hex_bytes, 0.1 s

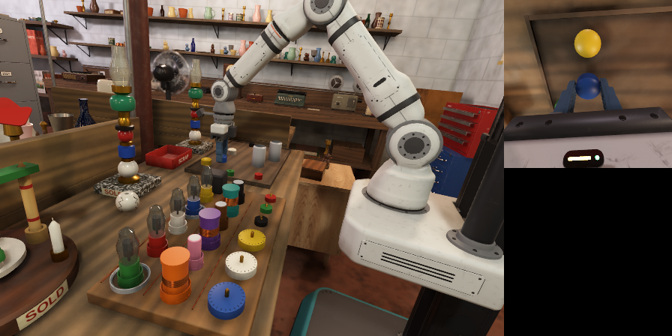R -83 290 880, 0 100 0, 25 0 97, 36. Camera 340, 3 35 94, 100 -9 0

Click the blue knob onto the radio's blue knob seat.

7D578A6FC800800800FF7
